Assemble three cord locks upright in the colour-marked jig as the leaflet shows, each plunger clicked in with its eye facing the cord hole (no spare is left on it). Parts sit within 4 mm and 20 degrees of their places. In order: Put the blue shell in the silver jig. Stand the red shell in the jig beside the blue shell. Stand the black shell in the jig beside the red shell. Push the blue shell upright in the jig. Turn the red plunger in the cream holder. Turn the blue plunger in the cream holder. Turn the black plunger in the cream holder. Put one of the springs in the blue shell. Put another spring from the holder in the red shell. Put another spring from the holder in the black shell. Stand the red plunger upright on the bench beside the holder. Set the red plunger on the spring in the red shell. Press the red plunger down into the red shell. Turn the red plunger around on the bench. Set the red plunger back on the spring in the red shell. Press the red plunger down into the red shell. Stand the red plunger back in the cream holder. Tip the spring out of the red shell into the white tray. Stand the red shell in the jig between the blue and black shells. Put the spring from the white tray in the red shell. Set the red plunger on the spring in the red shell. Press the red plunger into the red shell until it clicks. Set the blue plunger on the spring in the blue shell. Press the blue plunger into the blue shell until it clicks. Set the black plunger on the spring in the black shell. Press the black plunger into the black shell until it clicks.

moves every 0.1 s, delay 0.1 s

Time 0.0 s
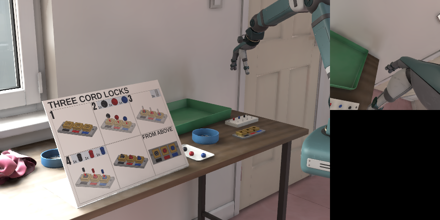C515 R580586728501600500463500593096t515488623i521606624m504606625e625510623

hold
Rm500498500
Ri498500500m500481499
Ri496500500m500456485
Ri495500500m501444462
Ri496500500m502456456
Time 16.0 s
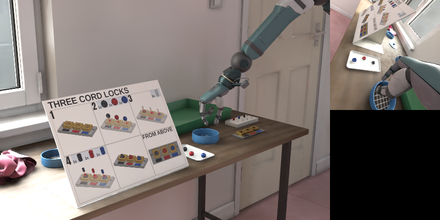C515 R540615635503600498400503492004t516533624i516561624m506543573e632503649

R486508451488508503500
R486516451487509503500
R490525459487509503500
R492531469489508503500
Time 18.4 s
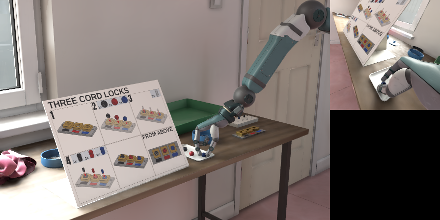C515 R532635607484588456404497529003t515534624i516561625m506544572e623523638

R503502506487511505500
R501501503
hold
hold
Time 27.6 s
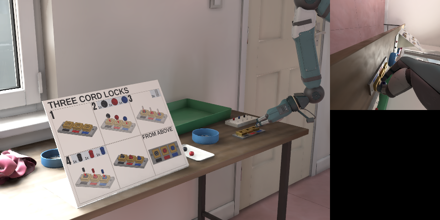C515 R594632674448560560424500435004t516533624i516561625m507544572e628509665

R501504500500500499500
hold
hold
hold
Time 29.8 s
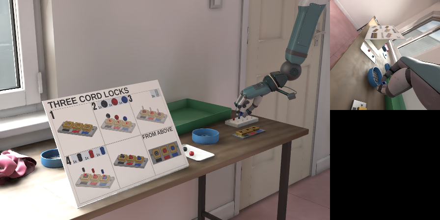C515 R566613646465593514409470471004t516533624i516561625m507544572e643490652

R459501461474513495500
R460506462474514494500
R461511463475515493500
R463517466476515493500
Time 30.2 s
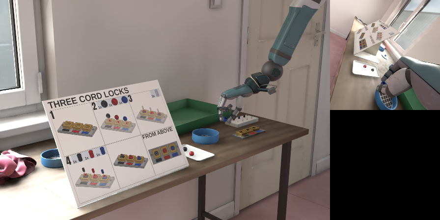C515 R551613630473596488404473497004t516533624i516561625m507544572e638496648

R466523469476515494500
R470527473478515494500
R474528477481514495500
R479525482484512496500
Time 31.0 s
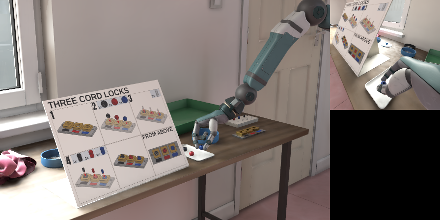C515 R530631608477582448409500540004t516533624i516561625m507544572e623522639

hold
hold
R502503502
R505507503
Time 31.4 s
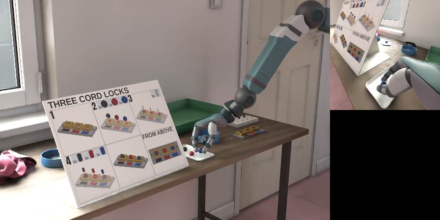C515 R529633608477582448409500541004t516533624i516561625m507544572e623523639

R504508503
R502506501
R501504500
hold
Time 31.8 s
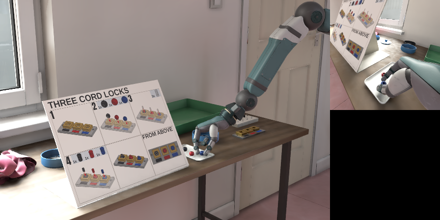C515 R531636609476582448409500541004t516533624i516561625m507544572e622524639

hold
hold
hold
hold
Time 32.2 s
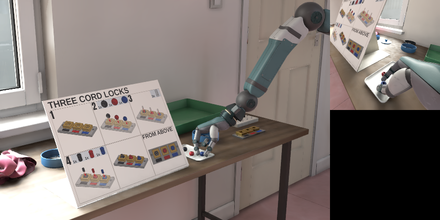C515 R531636609477582448409500541004t516533624i516561625m507544572e622524639

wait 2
Rt500501500i500499500
Rt499500500i500499500
Rt500498500i500502500
Rt500496500i500503500
hold
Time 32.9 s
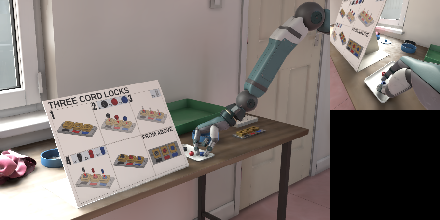C515 R531636609477582448409500541005t516532624i516561625m507544572e622524639

hold
hold
hold
hold
R500499500
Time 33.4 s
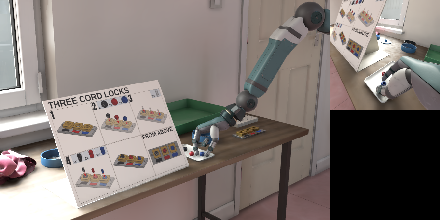C515 R531636609477582448409500541009t516530624i516564625m507544572e622524639

R500498501501499500500t500499500
R501498504503498499500m500500501
R502498505504498498500i500501500
R501498503t499499500
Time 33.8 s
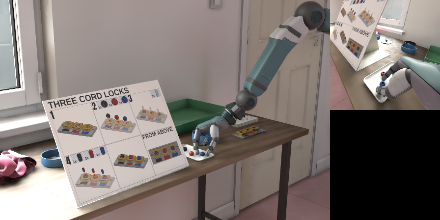C515 R531635610479584450408500539009t516529624i516564625m507544573e623523640

Rm500500501
Ri499501500
hold
R500500500t500504500i500496500
R499502499
Rt500504500
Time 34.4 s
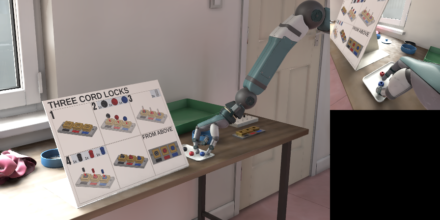C515 R531635611479584451408500539008t515530624i515563625m507544574e623523640

Rt500501500i500499500
Rm499500499
Rt500501500i500499500
Rm500500498
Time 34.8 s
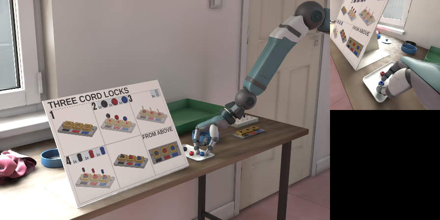C515 R531636610479584451408500539006t515532624i515562625m507544574e623523640

Ri500498500
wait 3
R502491502501499501500t499502499
R505481505504497502500
R513472514510492504500
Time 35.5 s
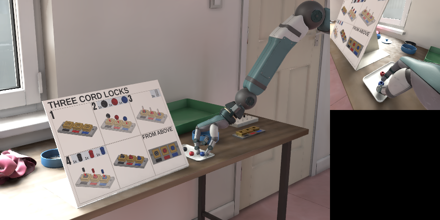C515 R532633611479585451407499538006t515532624i515561626m507544572e624520640

R522469522517487506500t500502500
R527469528521484507500
R530472531523484507500t501501500
R532478532524484507500
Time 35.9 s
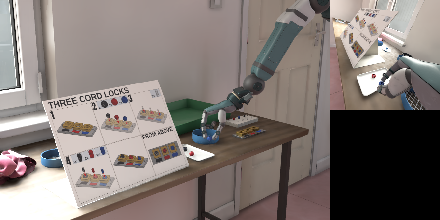C515 R541621622478593470403483517005t515532624i515561626m507544572e632504646

R533484533525484507500
R534490535525485507500
R536494537525486506500t500502500
R537499537526486505500
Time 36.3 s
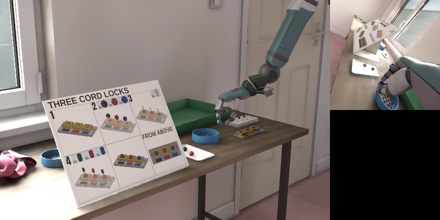C515 R555615637471596499405471487006t515532624i515561626m507544572e640494651

R537502538527487505500
R537506538527488505500
R536509538527488504500
R535514538527489503500
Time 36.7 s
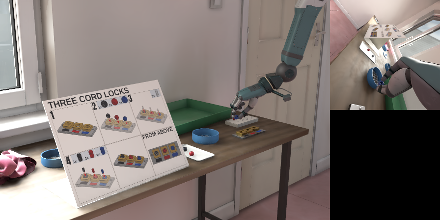C515 R568615652462589525412473461005t515532625i515561626m507544572e642491655

R534518537527490503500
R531521534526491502500
R527522530523493501500
R522521525519495501500
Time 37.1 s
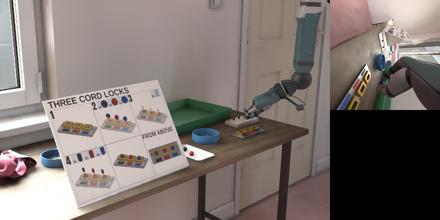C515 R584622669451570552421491439005t515532625i515561626m507544572e635499662

R517519519515496500500
R510517512509498500500
R504514505
R501508502501500500500
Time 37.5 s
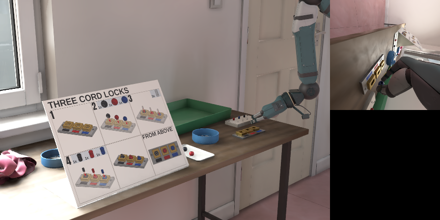C515 R590630676448559562424501435005t515532625i515561626m507544572e629508665

hold
hold
hold
R500503500
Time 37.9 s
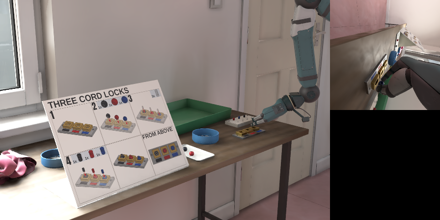C515 R590631676448559562424502435005t515532625i515561626m507544572e629508666

R500506500
R500505500
hold
hold
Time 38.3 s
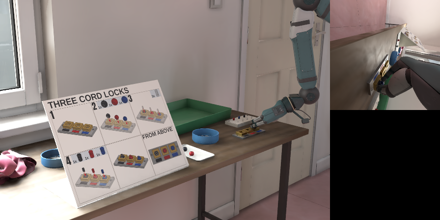C515 R590633676448559562424502435005t515532625i515561626m507544572e627510666

hold
Rt500501500i500499500
Rt499500500i500499500
Rt500498500i500502500
Rt500495500i500504500
Ri500505500
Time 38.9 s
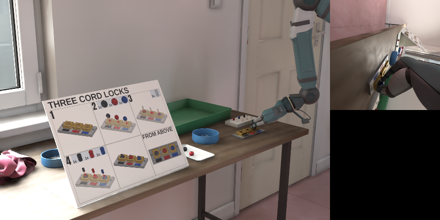C515 R590633676448559562424502435007t515531625i515562626m507544572e627510666

Rt500497500m500500501
hold
Rt500501500m500500502
R500499500i500500499
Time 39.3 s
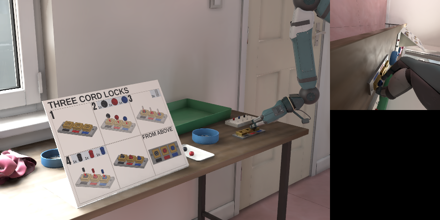C515 R590633676448559562424502435013t515527625i515566626m507544573e627510666

R500498500
R500495500
R500493501
R498489499498501500500
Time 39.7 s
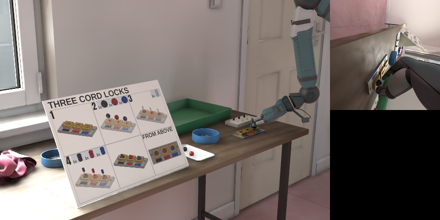C515 R590631676448559562424502435012t515528625i516566625m507544574e628509666

R494486495495502500500
R487481488489503501500
R478476480481506502500
R471474473476508502500
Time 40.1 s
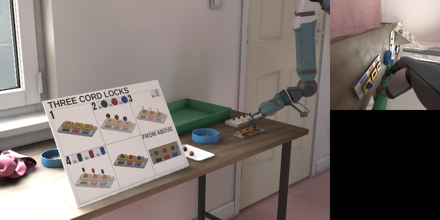C515 R586625673450566556422494438012t515528625i516566625m507544574e633502664

R467476470473509501500
R465480469472510500500
R464484468472510500500
R464488467472510500500
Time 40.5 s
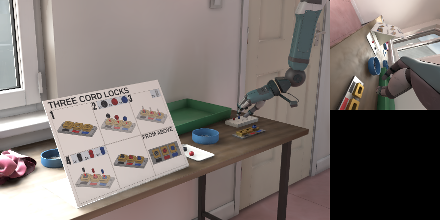C515 R572616660456583533414472457012t515528625i516566625m507544574e640493658

R464492466472511499500
R464495467472511498500
R464497467473511498500
R464500468473511498500
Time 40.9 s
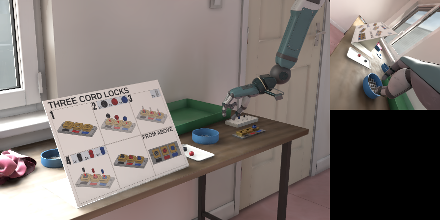C515 R557613645461592504409462485012t515528625i516566625m507544574e639494654

R464503469473512498500
R465507470473512498500
R467510471473513497500
R468515472473513496500
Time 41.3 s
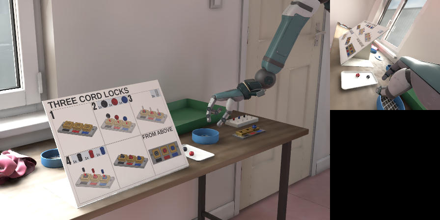C515 R542615631463589474407466516012t515528625i516566625m507544574e633502649

R470521473473513496500
R472525476475512497500
R476526479477511497500
R480525483480510497500
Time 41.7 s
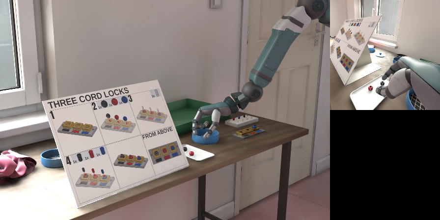C515 R528625617461575447412486545012t515528625i516566625m507544574e624519643

R484522487484508497500
R489519491489505498500
R495516496495503499500
R499511500
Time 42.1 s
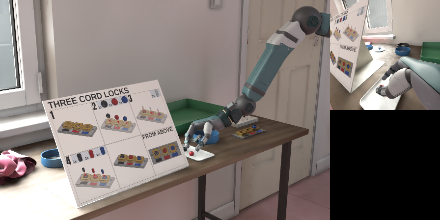C515 R523633612459567438416498554012t515528625i516566625m507544574e620529641

hold
hold
hold
hold
R498501499t500506499i500497500
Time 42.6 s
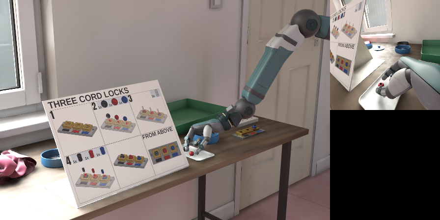C515 R523634612459567438416497554012t515528625i516566625m507544574e620530641

R497502498
R498502498500500500500t500506500i500497501
R500501499i500496500
Ri500496500
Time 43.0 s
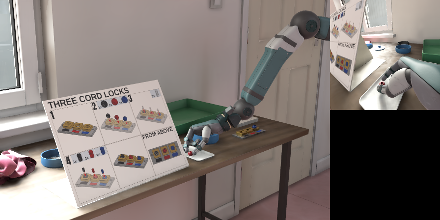C515 R522635612459567438416497554004t515534625i516563626m507544574e620532641

Rt500501499i500497499
Rt500502499m500500499
R500501500501499500500t500503499
R498500499509495495500m500500498
